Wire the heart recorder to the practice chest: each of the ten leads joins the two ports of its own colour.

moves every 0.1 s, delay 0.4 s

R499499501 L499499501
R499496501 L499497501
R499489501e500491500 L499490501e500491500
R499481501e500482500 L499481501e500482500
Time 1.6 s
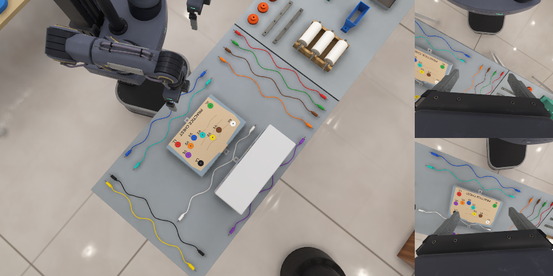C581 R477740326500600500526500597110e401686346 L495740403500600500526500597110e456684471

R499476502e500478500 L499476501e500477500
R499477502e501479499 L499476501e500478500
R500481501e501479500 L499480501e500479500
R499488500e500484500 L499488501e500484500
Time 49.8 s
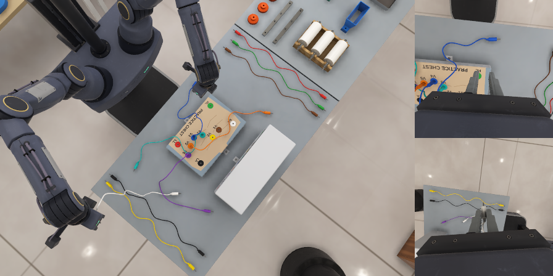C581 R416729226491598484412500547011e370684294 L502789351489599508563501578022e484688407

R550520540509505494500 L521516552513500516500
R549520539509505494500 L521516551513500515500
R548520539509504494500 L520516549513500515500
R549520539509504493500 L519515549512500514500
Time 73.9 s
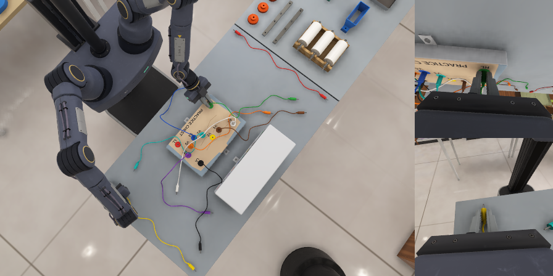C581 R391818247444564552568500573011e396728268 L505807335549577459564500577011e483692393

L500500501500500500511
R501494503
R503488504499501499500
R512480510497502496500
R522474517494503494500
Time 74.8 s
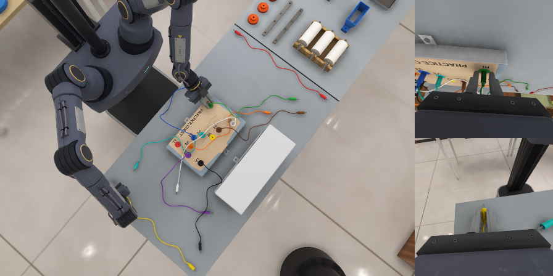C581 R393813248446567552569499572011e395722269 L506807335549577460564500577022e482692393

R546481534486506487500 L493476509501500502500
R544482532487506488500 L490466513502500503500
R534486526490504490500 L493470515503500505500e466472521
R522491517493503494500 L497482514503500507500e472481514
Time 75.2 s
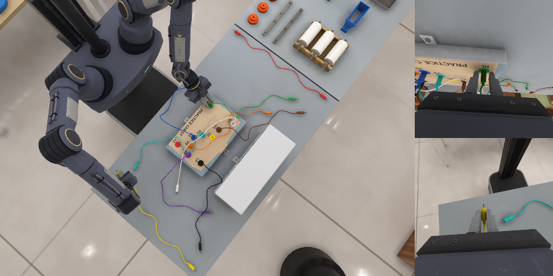C581 R411803261463583541574500567011e392700282 L505806336549577460564500577022e481690395

R515494511495502496500 L501487512502500507500e479487511
R515494511495502496500 L501488512502500507500e483489511
R515493511495502495500 L502487512502500507500e490492515
R515493512495502496500 L502488513502500507500e503498524
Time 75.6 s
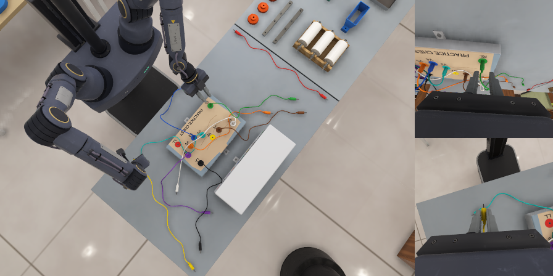C581 R427796272479594527578499562011e391690291 L502795341545581462564501577022e469679404

R518493514493502495500 L505493519503500510500e517504533
R523491517492502494500 L509497525505501513500e521507536
R525490519492503494500 L510499528506502514500
R529489521490504493500 L511502533508503515500
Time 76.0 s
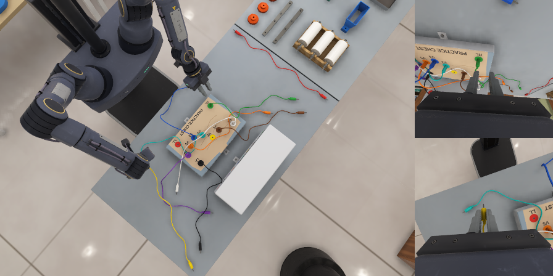C581 R434794276485597521580499560011e390687295 L503789345536586464563506577022e465676411

R536486525487504491500 L515507541510503518500
R544484528485505490500 L518512549513503521500
R548484528484506490500 L520513552515504521500
R550485524484506490500 L520513552516504519500
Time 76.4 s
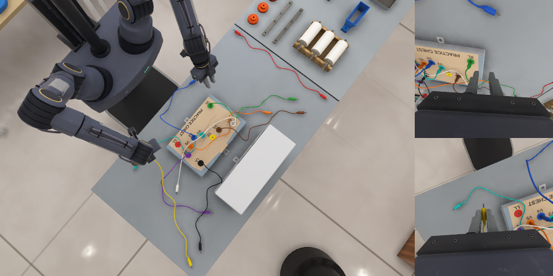C581 R443791282492599512582500557011e391684300 L506788354522593470563511577022e471678422

R551486518484505490500 L520513551517503518500
R554487514483505490500 L520513552519503517500
R557489509483506491500 L521513553520503517500
R557494505483506491500 L520512552521503517500
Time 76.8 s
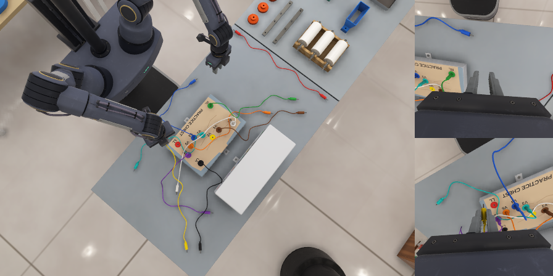C581 R463784294507599488586500550011e398679314 L515793375490599489563515577022e483686428

R554501500483506491500e544523534 L520512550520502516500
R549511499483505492500e545529534 L520511551520502516500
R539525498485504493500 L520511551520501516500
R524534499489503495500 L517510545517501514500
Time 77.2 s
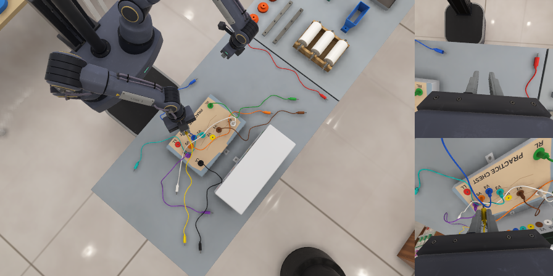C581 R484780299516593467590500544011e409681325 L523798394468594512563511577022e493695425

R511539499493502497500 L515509539513501510500
R502534498 L512506531509501506500
R498522499 L507503519505500502500
R497511499 L502501510
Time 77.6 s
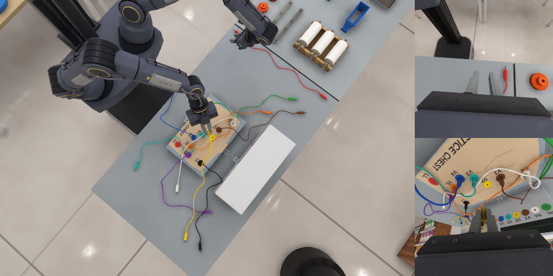C581 R505785299522580445593500537011e427692340 L533803415448577538563504578022e505711420

R498504500500500500500 L500500504501501500500
hold
hold
hold
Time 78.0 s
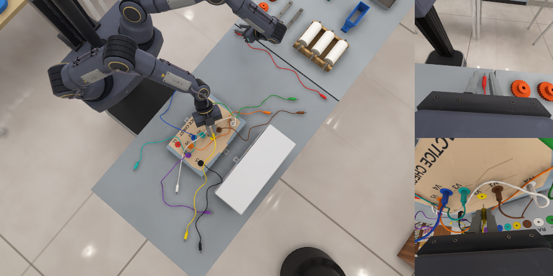C581 R508798299523576439593500536011e436702346 L538806429441565548563500578022e510723418

hold
hold
R498499498 L497498498
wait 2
R498499500
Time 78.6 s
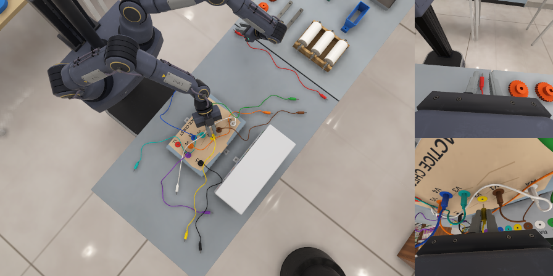C581 R508800299523576439593500536011e436703346 L539806430441564549563500577022e511724418

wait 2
R498502500 L499506500
R498504500 L499514500
R498506500 L499521500
R499506500499500500500 L498525500
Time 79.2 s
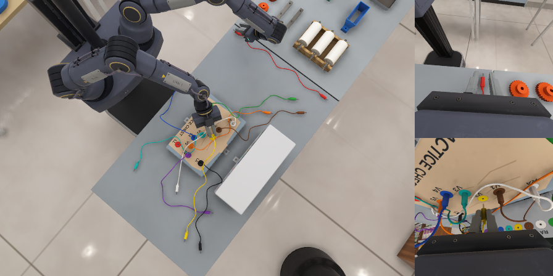C581 R508799298523576439593500536011e436702346 L538806429441564549563500577022e511723418

R499507499 L498520500
R499507500 L499512500500499499478
R498508499 L499504500
R498508500
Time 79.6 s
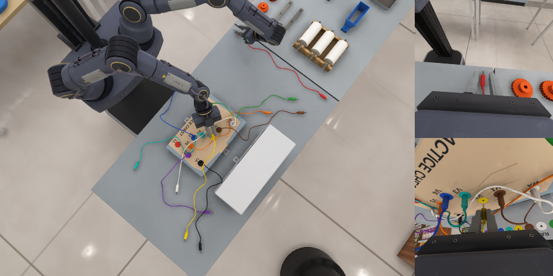C581 R507802298523576439593500536011e437704347 L539813429441564549563500577022e512729417

R498509500
R498510500
R498512499
R498514499
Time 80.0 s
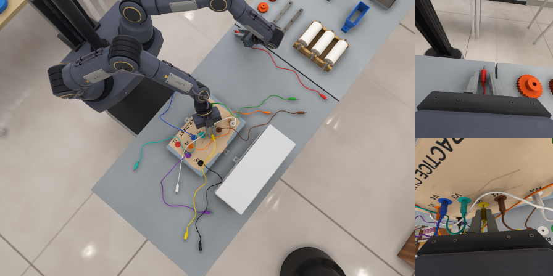C581 R508805298523575439593500536011e439706348 L538818429441565548563499578022e513731417

R498512499
hold
R498506500
R498501500
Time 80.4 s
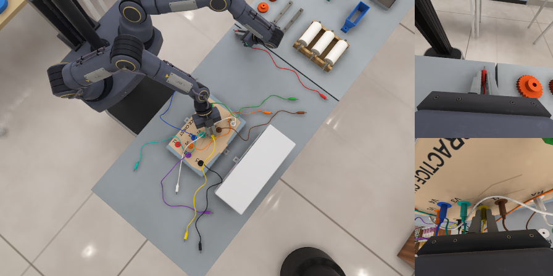C581 R508807298524575438593500536011e440708349 L538818429441565548563499578011e513732417

R498499500
hold
hold
R498499500501500500511 L498494499
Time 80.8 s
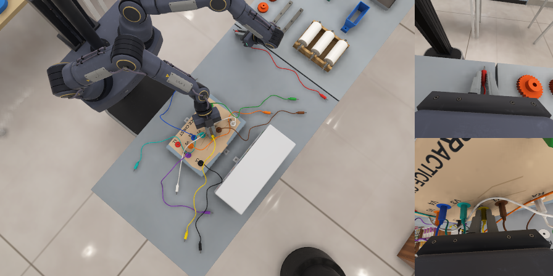C581 R508807298524574437593500536011e440708349 L538818429441565548563499578011e513732417

L496487496499500499500
L490479488497500497500
L483474480496500495500
L476473471494500492500
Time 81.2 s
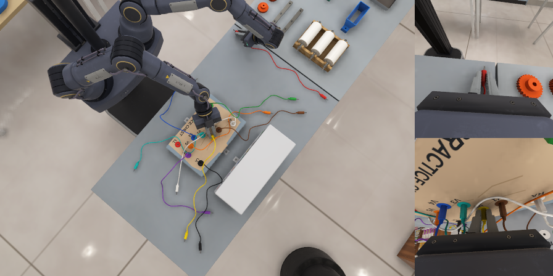C581 R508807298523575439593500536011e439707348 L538818429441565548563499578011e513731417

R498498500 L472475464492500490500e477454506
R497494502 L469477460490500489500
R496487505 L469479460490500489500
R494475508500501500500 L469481459491500489500
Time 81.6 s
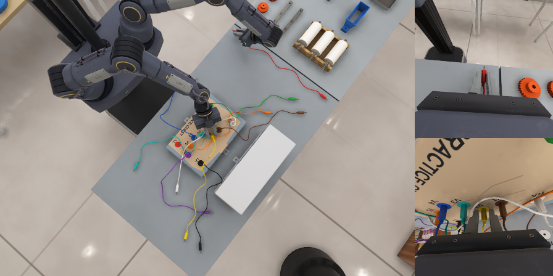C581 R507807298523576439593500536022e439707348 L534809423445570545563499578011e507716418

R491464508500502500500 L468481459491500489500
R487461498501504500500 L468481459491500489500
R482465484502507501500 L468480459490500489500
R479476468503508501500e486484473 L469481458490500489500
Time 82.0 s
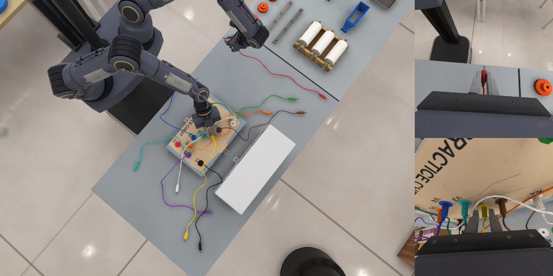C581 R507803300523576439593500536022e437703348 L521800407457583535563499577011e496698420

R478485457503509501500 L469481458490500489500
R477493452503509501500 L470483457491500489500
R477497452503509500500 L471484457491500489500
R476499450503509500500 L473485454490500489500
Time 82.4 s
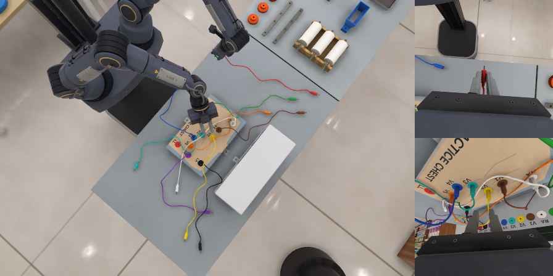C581 R502790298519577439595500530022e430695346 L510793392470592525563499577011e487689421

R476500450503509500500 L474487452490500488500
R476500451503509500500 L477490451490500488500
R476501450503509500500 L478491449490500488500
R477501452503509500500 L481493449490500489500
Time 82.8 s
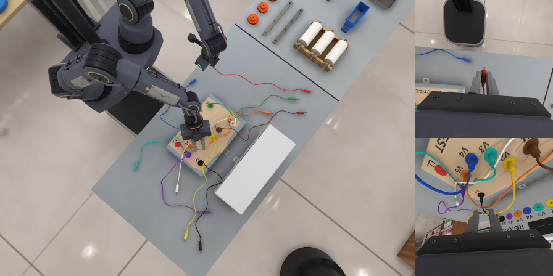C581 R493786279510580441598500518022e426692333 L498786374486598512563499577011e476681422

R477502451503510500500 L481495446490500488500e496501473
R477502452503509500500 L483496447490500488500
R477503452503509500500 L484496447490500488500
R477503452503509499500 L484496447490500489500
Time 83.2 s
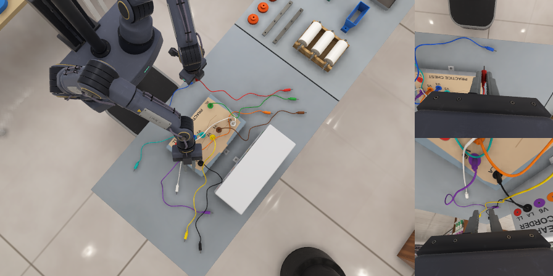C581 R483786259503583444600500505022e424693321 L488782353503600498563499578011e471678417

R477503453503509499500 L484496448490500489500
R477503452503509499500 L484497447490500488500
R478503455502508499500 L484499448490500488500
R480503459502506500500 L484505450490500488500
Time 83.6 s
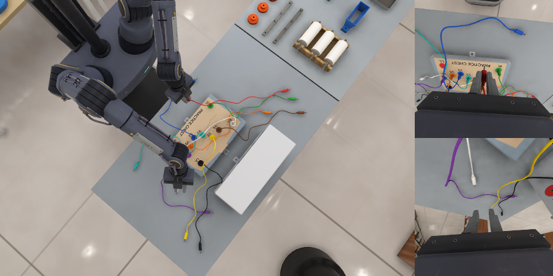C581 R473787238495585448600500491022e421697308 L481780330520597484563499578011e468679404

R484501466501504500500 L486512454490500488500
R489501478 L489524463492500489500
R494500489500501500500 L493534475493500492500
R498499497 L497538488495500495500e482522468
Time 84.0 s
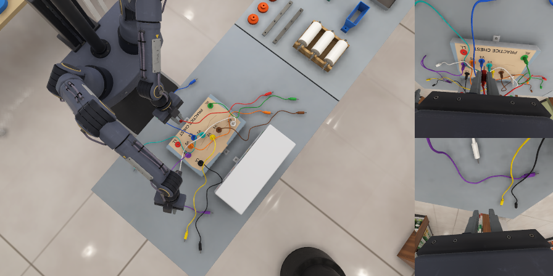C581 R463789215489588453597500477022e418707293 L473780305537588470563500578011e455682383

L500535497e489520475
L501525501e494514484
L500514502e497508491
Le500504496
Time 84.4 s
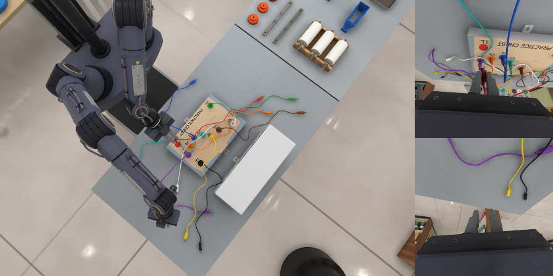C581 R458790206488588455597500474022e417711289 L468791290549578461563500578011e443690367

hold
hold
hold
L500500502
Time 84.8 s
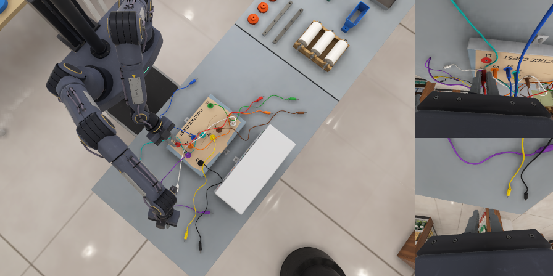C581 R458790206488588455597500474022e417711289 L468800290550577460563500578011e441694363

R501499503 L501500503
L502500503
hold
hold
hold
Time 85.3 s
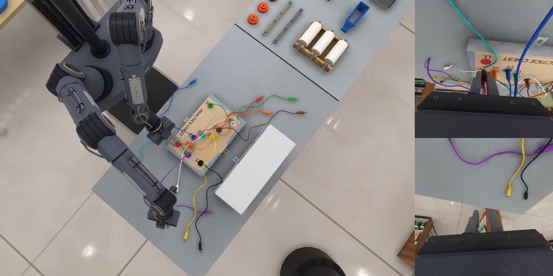C581 R458790206488588455596500474022e417711289 L469801290550577460563500578011e441694363

L499502502
L498505503
L498507503499500499500
L499508502
L500508501
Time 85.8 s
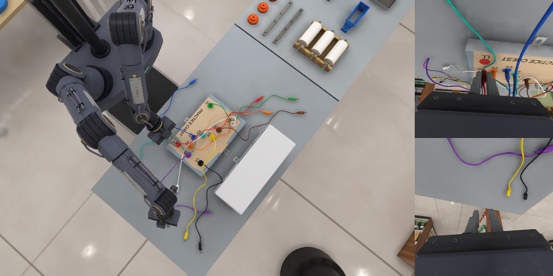C581 R459790207488588455597500474022e417711289 L469801290550577460563500578011e441694362

L500509501
L499509501
L499509501
L500511501
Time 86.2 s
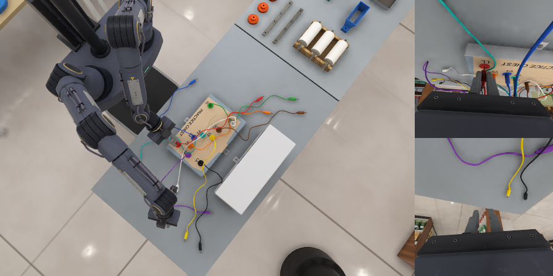C581 R459790207488588455597500474022e417711289 L469805291551576459563500578011e439696360

R500499501 L500512501
hold
hold
L499504502
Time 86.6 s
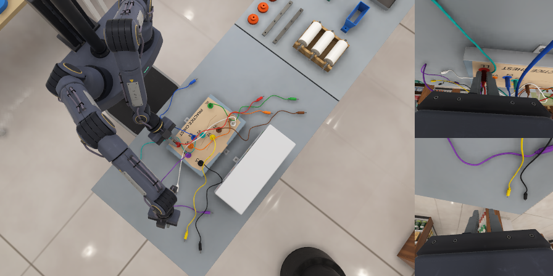C581 R459790207488588455597500474022e417711289 L469807291551575459563500578011e438698359

L499499502
L499498502
hold
hold
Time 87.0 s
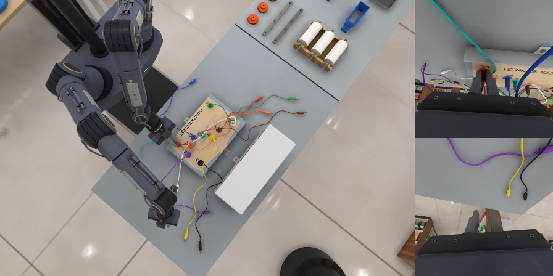C581 R459790207488588455597500474022e418711289 L469807291552575459563500578011e437698358

hold
L499498501500500501511
hold
hold
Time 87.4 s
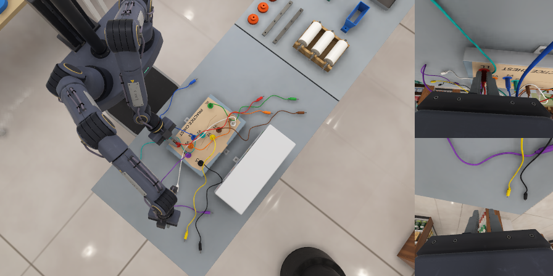C581 R459790207488588455597500474022e417711289 L469807291550576459563500578011e439697359

hold
hold
hold
hold
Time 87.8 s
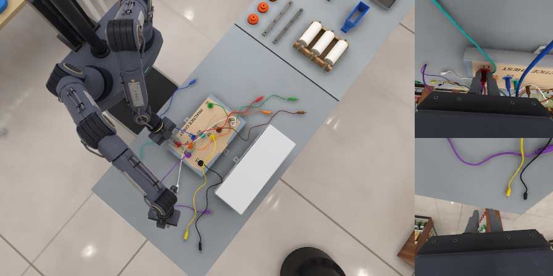C581 R459790207488588455597500474022e417711289 L469807290550577459563500578022e439697359

hold
L500498502
L498494503
L496487506
L493474510500499500500
L493463515500496500500
L503461522501490501500
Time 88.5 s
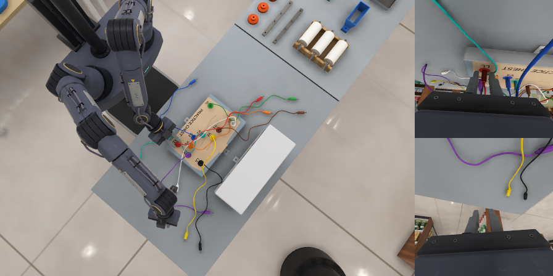C581 R459790207488588455597500474022e417711289 L469807291550577459563500578022e439697359

L516466528502485502500
L531476533502482503500
L539486537501480503500
L545494539501479503500
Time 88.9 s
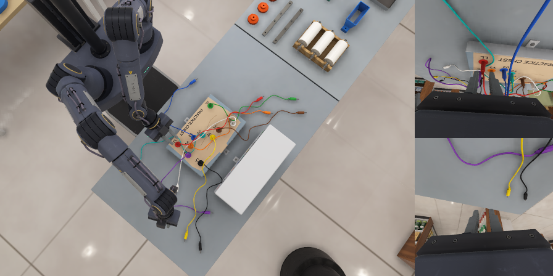C581 R459790207488588455597500474022e417711289 L466795295551577461560500580022e440688369

L545497539501479503500
L546499539501479503500e523499512
L544499538501480503500e523500511
L546499539500479503500e522501511
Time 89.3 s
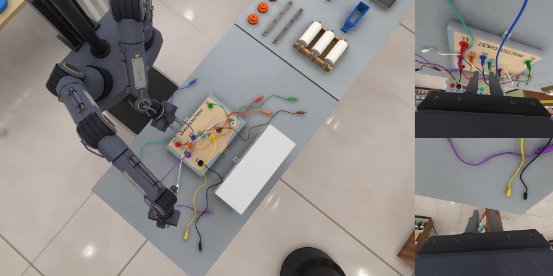C581 R459790207488588455597500474022e417711289 L480786309556580477537501593022e448683378

L544499538500480503500e521502510
L544500538500480503500e521504510
L543501537500480503500e521505509
L544502537499480503500
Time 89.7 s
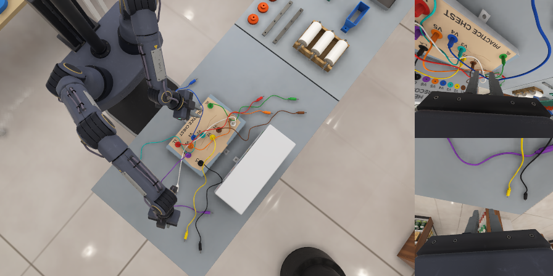C581 R459790207488588455597500474022e417711289 L499786324556583496507500600022e457682383

L544503537499480503500
L542504536499481502500
L542505536499481502500
L536505532499485502500
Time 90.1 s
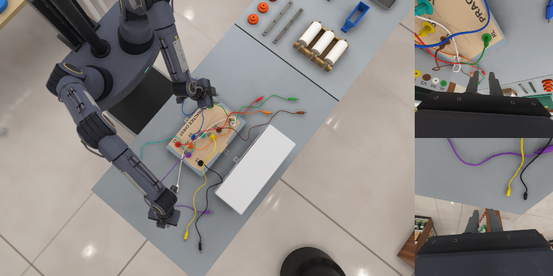C581 R459790207488588455597500474022e417711289 L518786340551585512477500597022e466684388

L531505527499490501500
L521503518499495500500
L511501510
L504499504
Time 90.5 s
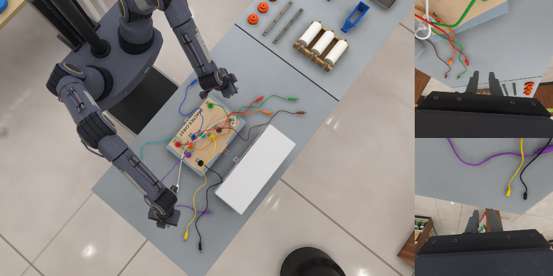C581 R459790207488588455597500474022e417711289 L536788354542587523451500587022e475688390

L500499502500500500500
hold
hold
hold
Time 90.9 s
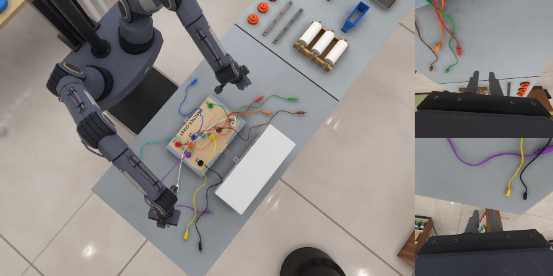C581 R459790207488588455597500474022e417711289 L544790361540588525446501584022e478689391

hold
L499499500
L499499499
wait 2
L499500501
hold
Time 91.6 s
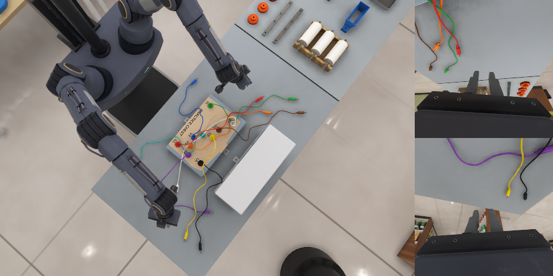C581 R459790207488588455597500474022e417711289 L544789361540588525446501584022e478689391

B504500500
L499499501 B515500499
B529501498
R502501499500500500500 B541501498
R501501500 B547501497
B545500497
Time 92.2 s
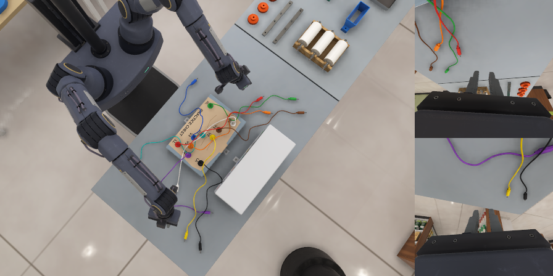C581 R459790206488588455597500474022e419711287 L544789360540588525446501584022e479689389

B534501498
B519500499
hold
hold
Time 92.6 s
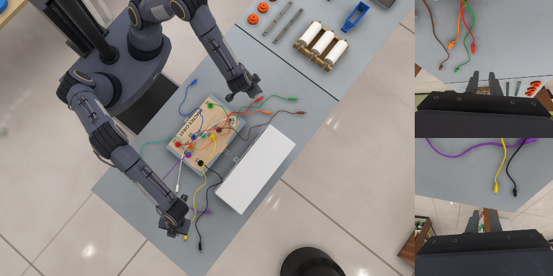C581 R471790197487588455596500473022e429711279 L556790350540588525446501584022e490690380

hold
hold
hold
hold
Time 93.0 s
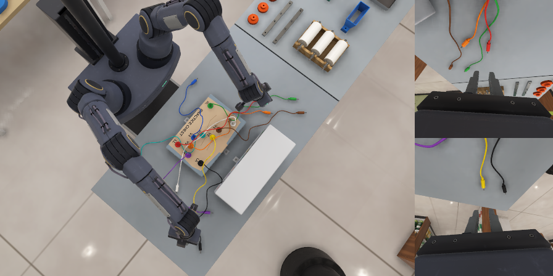C581 R477790190487588455596500473022e436710273 L563789343540588525446500584022e497689375

hold
R496499506
R491500512500501500500
R483501523501503500500
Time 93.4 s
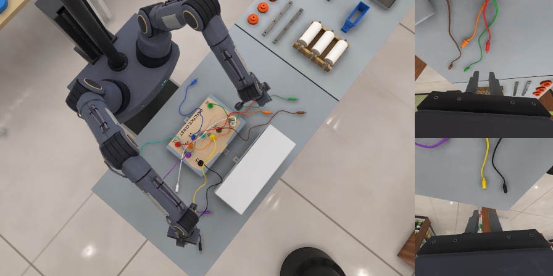C581 R477790190487588455596500473022e436711273 L563790343540588525446500584022e497689374

R477502532502504499500
R471503540502504499500
R468503544502504499500
R467503545502505500500
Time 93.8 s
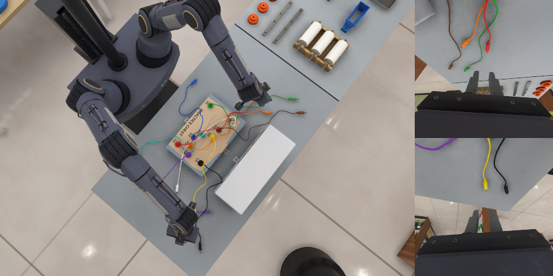C581 R474790193487588455596500472022e434706276 L563790343540588525446500584022e497689374

R467503545503505500500
R468504544503505500500
R468504543503505499500
R467504544502505499500
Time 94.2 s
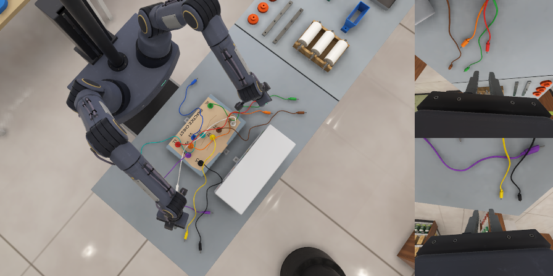C581 R463792210486590458594499466022e428693285 L563789343540588525446500584022e498689374

R467503544502505499500
R467503545502505500500
R468504544503504500500e481486515
R468505545503505499500e480487514
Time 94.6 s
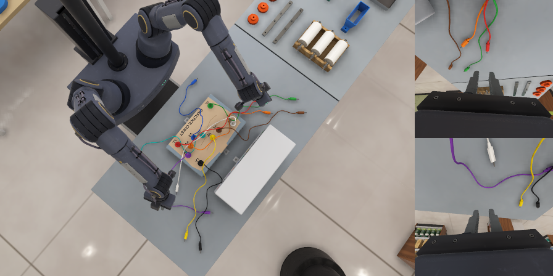C581 R449794229484591463591499459022e422683294 L563790343540588525446500584022e498689374

R468506543502505499500e483489515
R469509542502505499500
R472513538502504499500
R478519529502503500500
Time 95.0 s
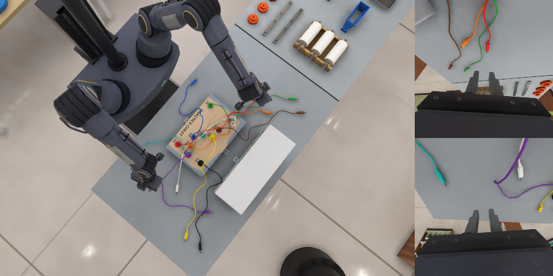C581 R438795245483592466589500454022e416678300 L563790343540588525446500584022e498689374

R486522519501502500500
R492519510501502500500
R497511504
R499505501
